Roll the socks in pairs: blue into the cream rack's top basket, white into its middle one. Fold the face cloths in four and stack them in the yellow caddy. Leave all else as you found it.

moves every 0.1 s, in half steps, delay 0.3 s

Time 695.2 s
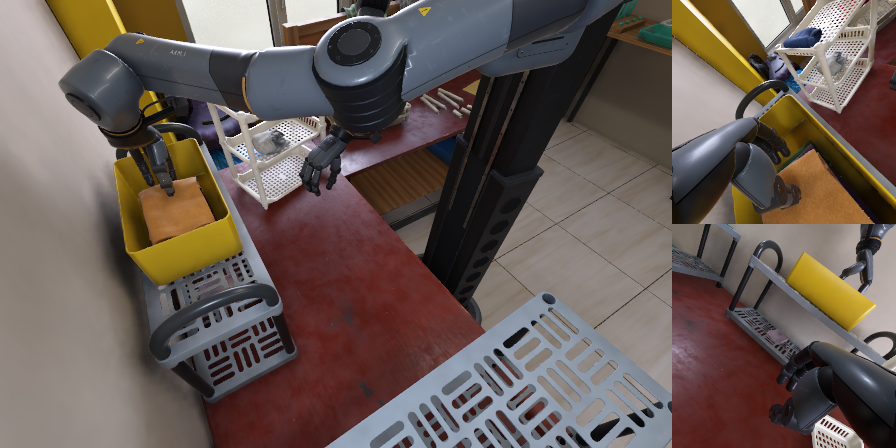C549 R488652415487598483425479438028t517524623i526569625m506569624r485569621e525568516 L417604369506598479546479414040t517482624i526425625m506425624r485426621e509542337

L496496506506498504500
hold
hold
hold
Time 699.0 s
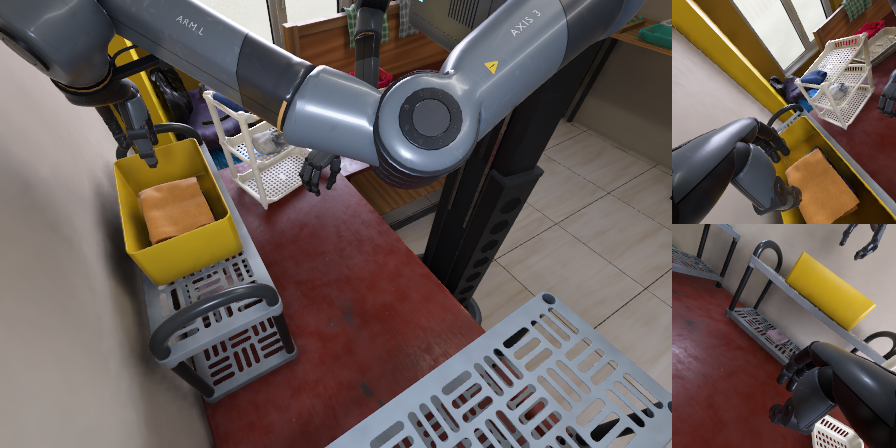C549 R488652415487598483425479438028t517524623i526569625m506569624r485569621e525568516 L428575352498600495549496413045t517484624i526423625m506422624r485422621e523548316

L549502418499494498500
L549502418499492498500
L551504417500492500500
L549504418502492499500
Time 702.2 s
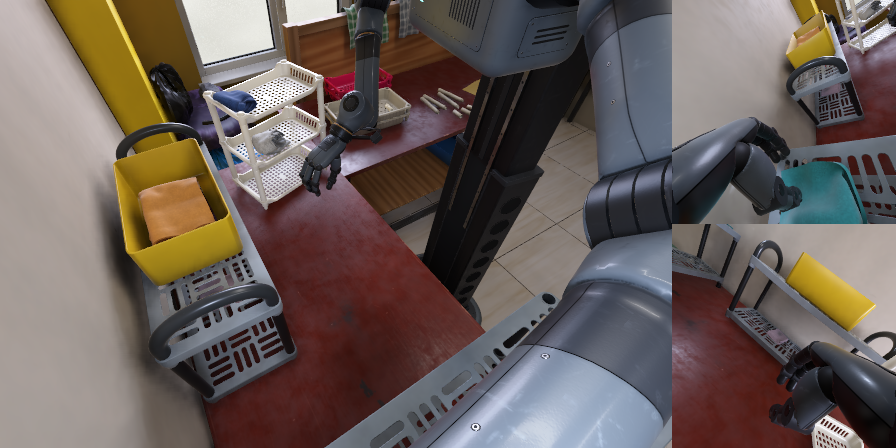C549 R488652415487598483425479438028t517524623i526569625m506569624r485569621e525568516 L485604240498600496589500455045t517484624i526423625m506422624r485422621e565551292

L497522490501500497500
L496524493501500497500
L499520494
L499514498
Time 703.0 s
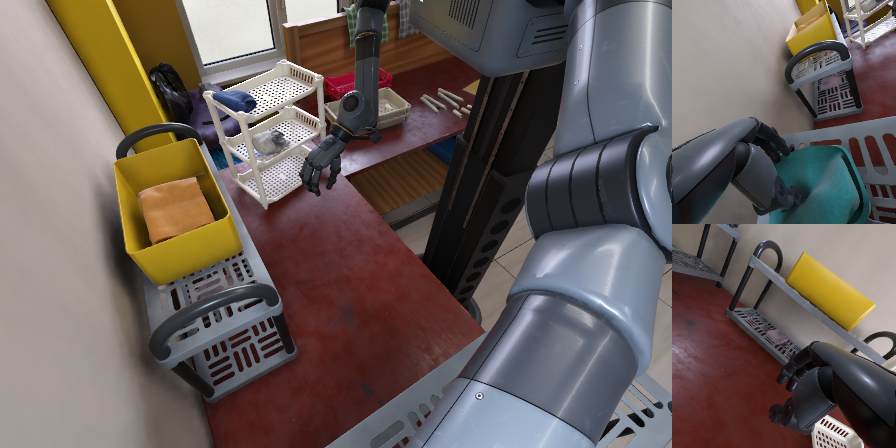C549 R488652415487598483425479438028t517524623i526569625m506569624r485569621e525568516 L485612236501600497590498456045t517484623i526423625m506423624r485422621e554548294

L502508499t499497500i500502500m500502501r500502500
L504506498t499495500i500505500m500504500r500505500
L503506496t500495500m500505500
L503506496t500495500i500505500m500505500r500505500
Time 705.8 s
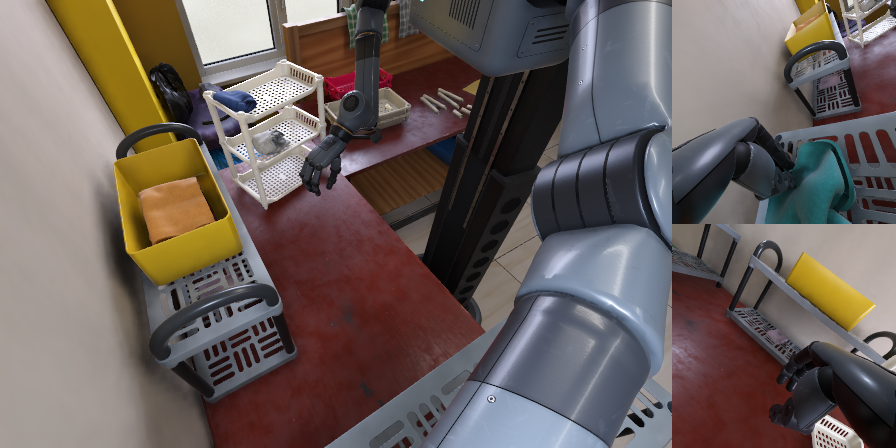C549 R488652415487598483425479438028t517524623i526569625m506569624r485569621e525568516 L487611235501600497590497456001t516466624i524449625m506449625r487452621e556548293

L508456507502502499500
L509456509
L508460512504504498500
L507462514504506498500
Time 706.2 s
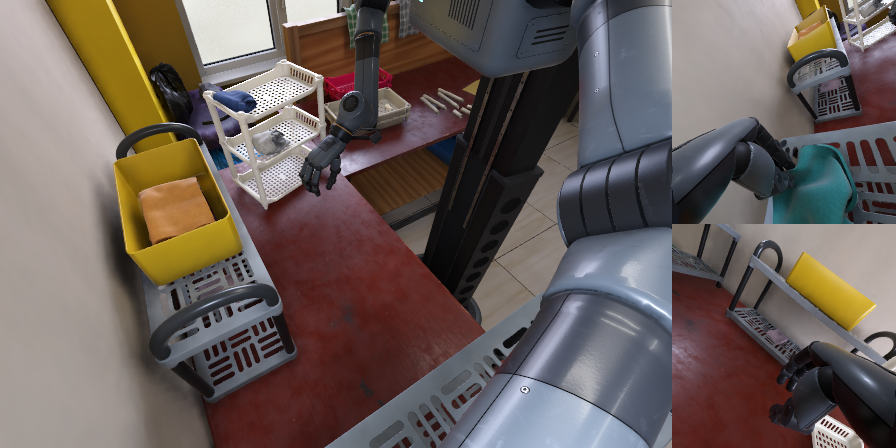C549 R488652415487598483425479438028t517524623i526569625m506569624r485569621e525568516 L487605235501600497590497456000t516465624i524449625m506448625r487452621e560548292

L505462515504506496500
L506466517504506496500
L507474514504506498500
L504484509504504498500
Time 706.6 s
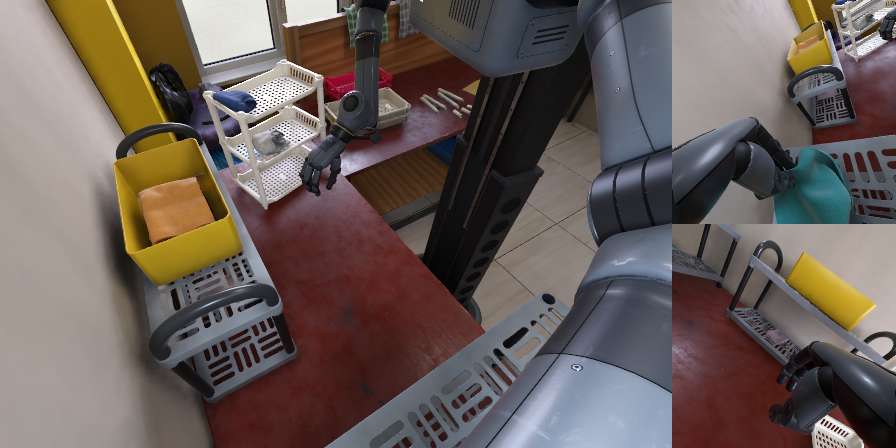C549 R488652415487598483425479438028t517524623i526569625m506569624r485569621e525568516 L489596238503600499588497453000t516465624i524449625m506448625r487452621e565547291

L502494504
hold
hold
hold
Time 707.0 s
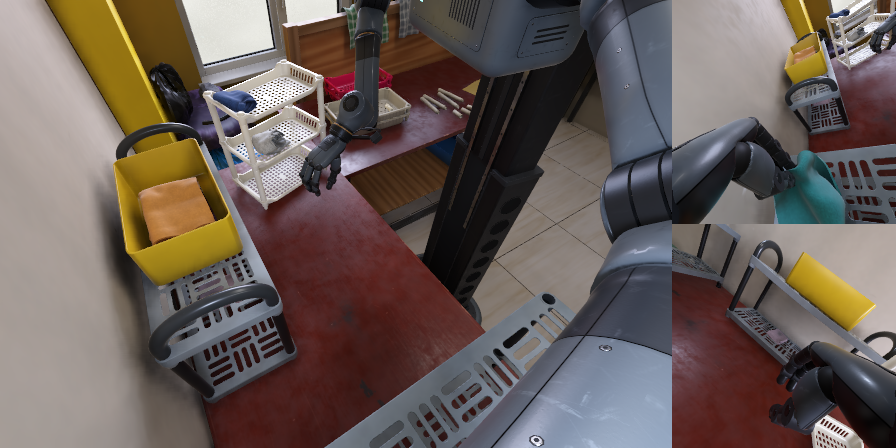C549 R488652415487598483425479438028t517524623i526569625m506569624r485569621e525568516 L490591241505600501586497450000t516465624i524449625m506448625r487452621e566545290

hold
hold
hold
hold
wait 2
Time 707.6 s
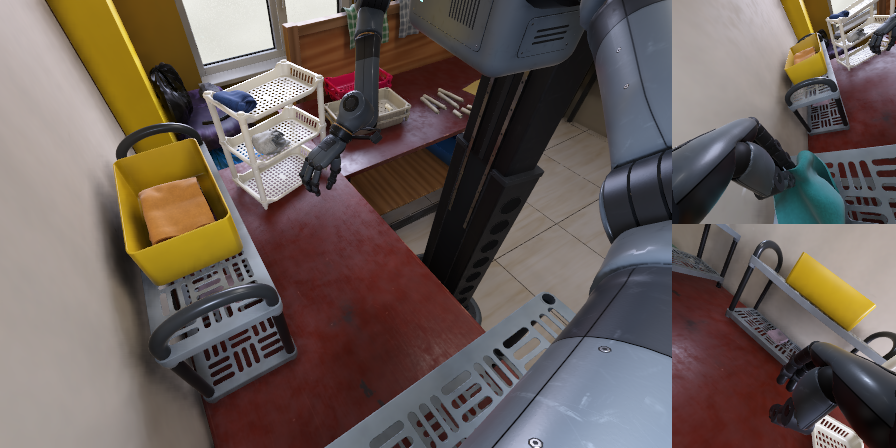C549 R488652415487598483425479438028t517524623i526569625m506569624r485569621e525568516 L490591241505600502586497450000t516465624i524448625m506448625r487452621e566545290

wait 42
L505492506500502500500
L509482513501504497500
L514472520504508496500
L517466525504508496500e518488491
L517466530504508496500e522488491
L516466532506510495500
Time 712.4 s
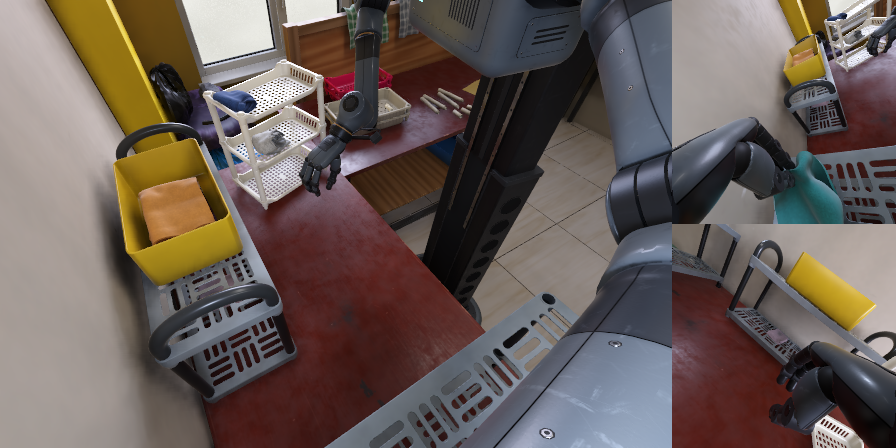C549 R488652415487598483425479438028t517524623i526569625m506569624r485569621e525568516 L491590242506600502586496449000t516465624i524448625m506448625r487452621e568545290

L514466533506510495500
L515470535506510495500
L513472536508510494500
L512474539508508494500
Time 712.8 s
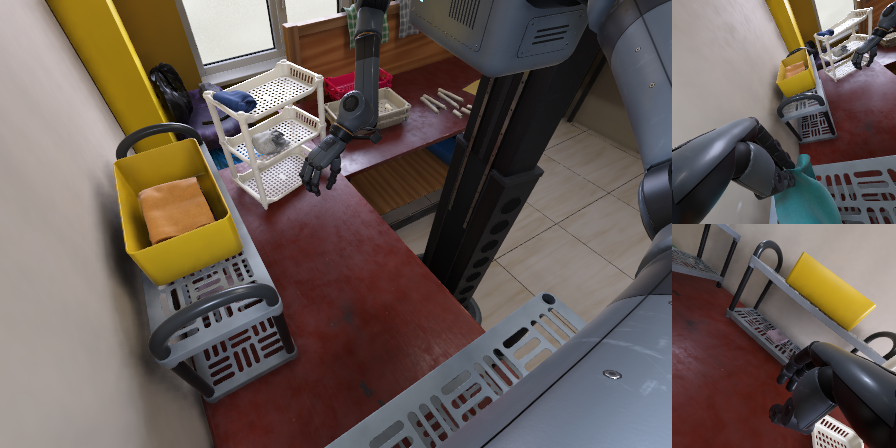C549 R488652415487598483425479438028t517524623i526569625m506569624r485569621e525568516 L495582248509599505582495443000t516465624i524448625m506448624r487452621e572543289

L511476541508508494500
L510480542508510494500
L508480543508510494500
R499500498499500498500 L507482546508510494500
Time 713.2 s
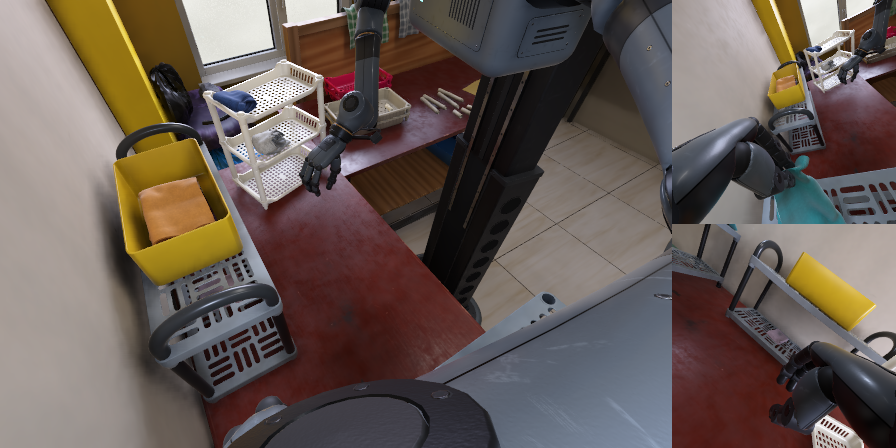C549 R488652415487598483425479438028t517524623i526569625m506569624r485569621e525568516 L498576258514599509577495436000t516465624i524448625m506448624r487452621e576542288

L507484546506508495500e513488496
R499498498 L505486547508508494500e517476494
R501498497501500497500 L505486547508508494500e509484496
R501498497 L502488546508508494500e504494498
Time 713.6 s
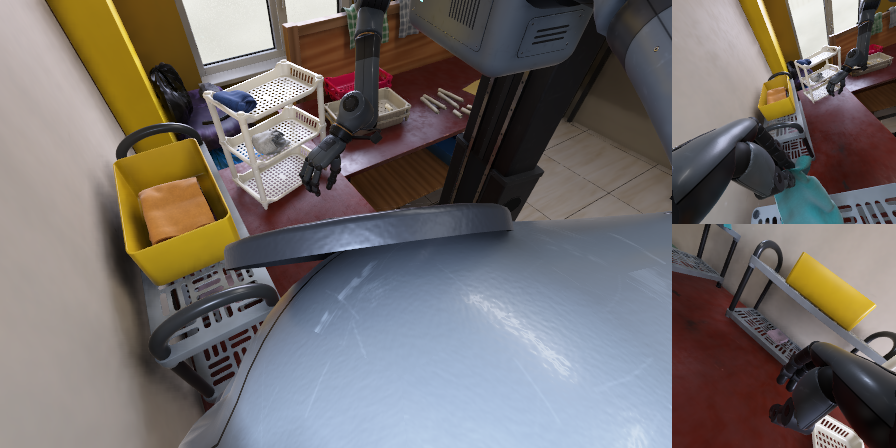C549 R488652415487598482425479438028t517524623i526569625m506569624r485569621e525568516 L499572266519597513572495431000t516465624i524448625m506448624r487452621e578543288

R498498496499500498500 L501490547506508495500e500502500
R498498496498502496500 L499490547506508495500e501504502
R498498496498502496500 L500490549506506495500
R498498496498500496500 L498492550506506495500
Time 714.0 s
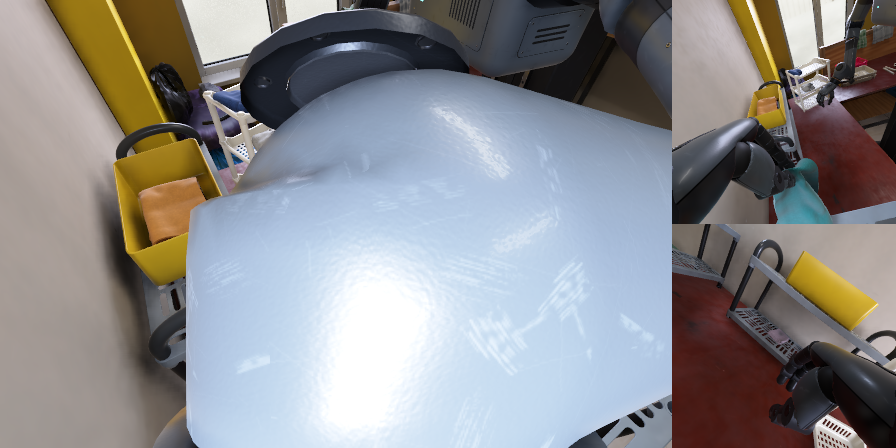C549 R488652414489598483424480438028t517524623i526569625m506569624r485569621e524568516 L501569276524596516568495427000t516465624i524448625m506448624r487452621e580539287

R498498496498500496500 L495494549506504495500
R498498496 L493496548506504495500
R499496494498502496500 L490500547
R499496494499502494500 L490502547503502496500
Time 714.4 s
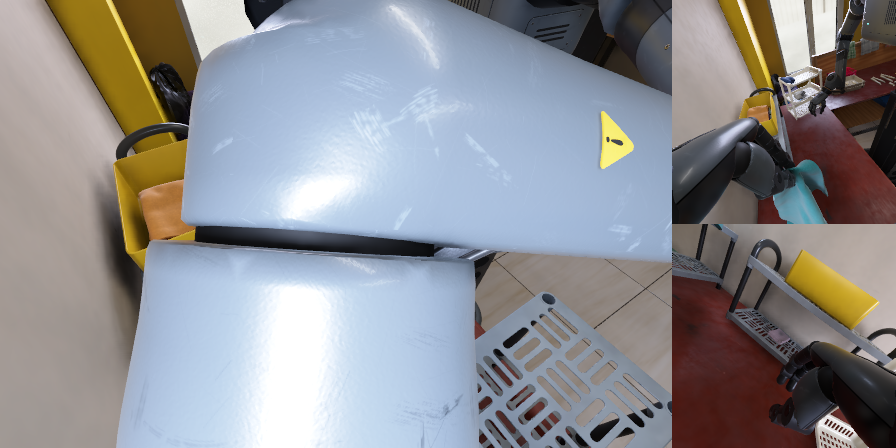C549 R488652413492598481423482438028t517524623i526569625m506569624r485569621e523568516 L500567288529594519564496423000t516465624i524448625m506448624r487452621e580540288

R499496494499502494500 L490506547504500496500
R498496492497502495500 L490510547504500496500
R497494490496502493500 L489512546
R497494490496502491500 L489514546503500496500
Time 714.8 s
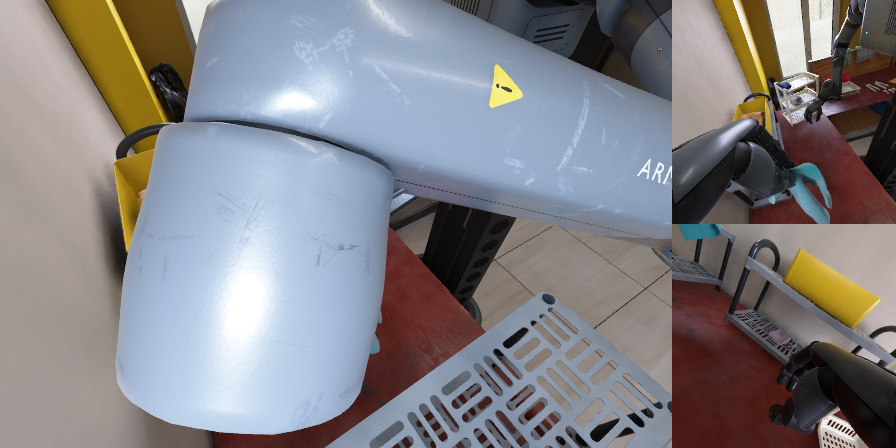C549 R488651412494598481422483439028t517524623i526569625m506569624r485569621e522568515 L499567297532592521562496422000t516465624i524448625m506448624r487452621e579542288

R499494489496502491500 L488518544503500496500
R499494489496504491500 L488522544504500498500
R496494488496504491500 L490524543504502498500
R496494487496504491500 L491524540501502497500
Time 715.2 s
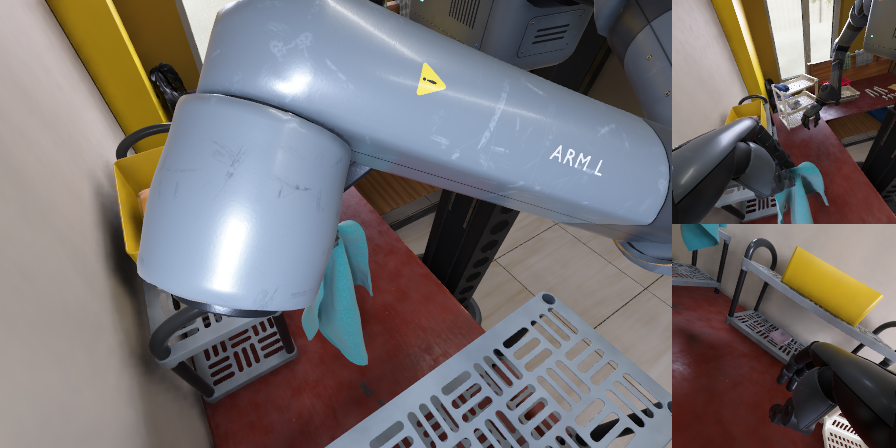C549 R488650410499598478421486441028t517524623i526569625m506569624r485569621e521568515 L496570308535591523562496422000t516465624i524448625m506448624r487452621e578545289

R497492486495504489500 L490526538501500497500
R498492487495504489500 L487528538
R496492488493504490500 L487530538502500499500
R496492487493504490500 L490530538501500497500
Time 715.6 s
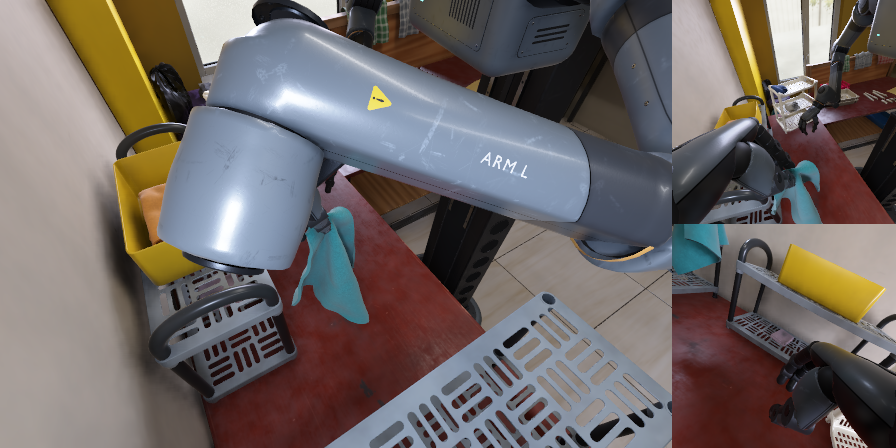C549 R487649407505597475418490443028t517524623i526569625m506569624r485569621e519568514 L494575317537590524561496421000t516465624i524448625m506448624r487452621e575548290

R497494486493504490500 L491532536
R498494487495504489500 L490534534
R498492487495504489500 L490534534500500500500
R497492486493504490500 L490532534
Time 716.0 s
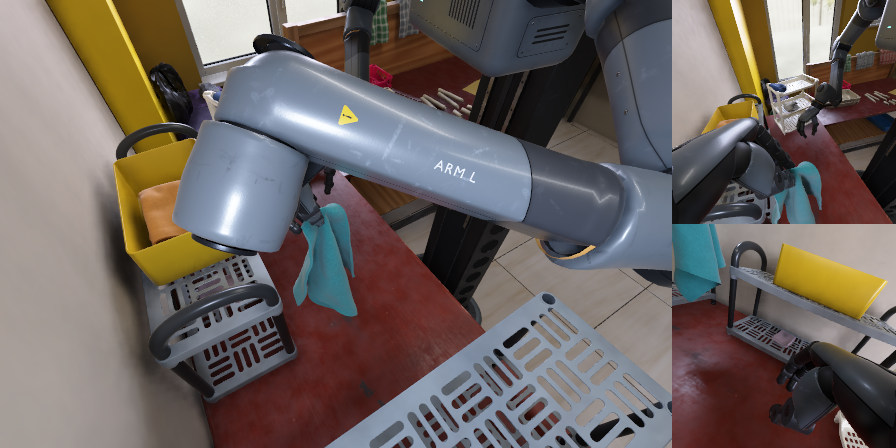C549 R487647404512595470416494446028t517524623i526569625m506569624r485569621e517568513 L492581325539589525561496421000t516465624i524448625m506448624r487452621e573552292

R496494488494504492500 L491528527500500500500
R498496492497504495500 L494520519
R500498496498502496500
L499502503500500500500
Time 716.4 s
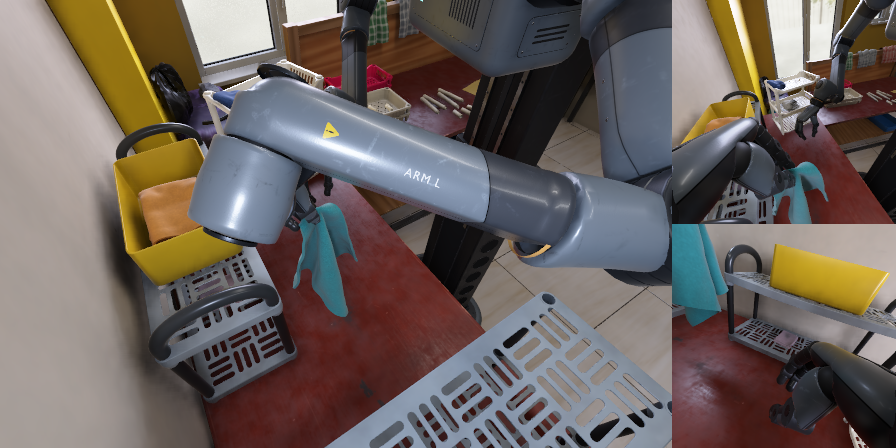C549 R487645401519592465414499449028t517524623i526569625m506569624r485569621e515568512 L489589333540588525561495421000t516465624i524448625m506448624r487452621e571557295

hold
hold
hold
hold
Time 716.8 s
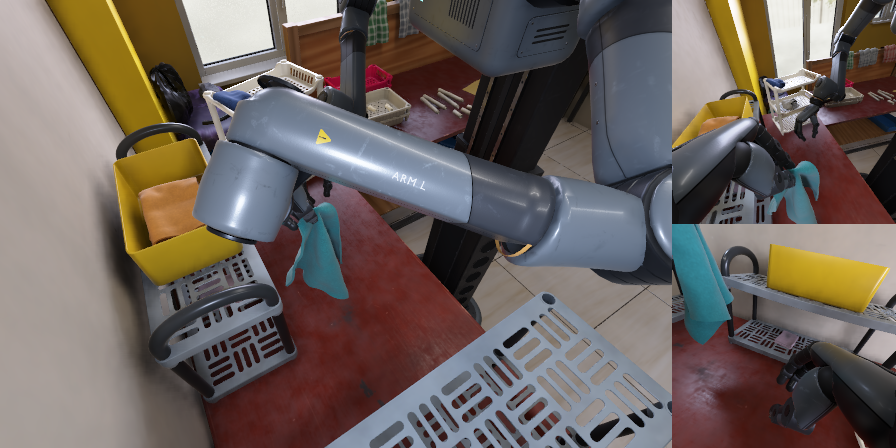C549 R487645400521591463413500450028t517524623i526569625m506569624r485569621e515568511 L488591335540588525561495421000t516465624i524448625m506448624r487452621e570557295

hold
hold
hold
hold
